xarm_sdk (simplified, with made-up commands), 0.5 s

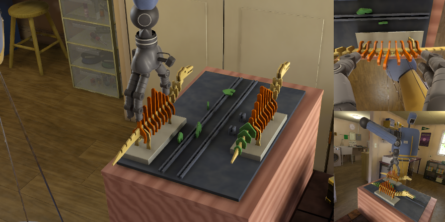R 557 -269 146, 0 -1 -100, -76 -65 1, 135, tips 0 -77 178, 15 80 178, -15 81 178. Base. Camera 284 -1552 927, 20 82 -53, 96 -27 -5
arm.set_servo_cartesian([557.2, -269.3, 146.5, 179.4, -0.2, -49.3])
arm.set_gripper_position(756)
arm.move_thumb(0.0, -77.4, 178.1)
arm.move_index(15.2, 80.4, 178.0)
arm.move_middle(-15.2, 80.5, 178.1)
base.move(0.0, 0.0, 0.0)

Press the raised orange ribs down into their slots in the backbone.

arm.set_servo_cartesian([558.3, -268.2, 143.7, 183.3, 0.1, -49.3])
arm.set_gripper_position(781)
arm.move_thumb(0.0, -82.4, 176.4)
arm.move_index(15.2, 79.6, 178.0)
arm.move_middle(-15.2, 80.9, 177.5)
base.move(0.1, 0.1, 0.0)
